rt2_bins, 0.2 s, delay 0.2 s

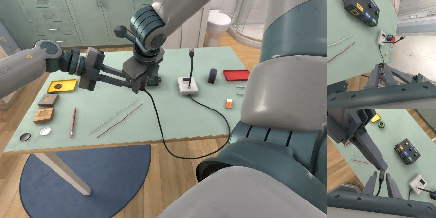R 507 -327 1001, 38 -7 -92, 9 -99 11, 34. L 542 -317 1008, -43 -73 -52, -6 -55 83, 18. Camera 112 -58 1398, 48 -47 -74, -70 -71 0

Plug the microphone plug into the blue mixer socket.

0 128 128 128 128 128 128 194 128 128 127 128 128 128 255
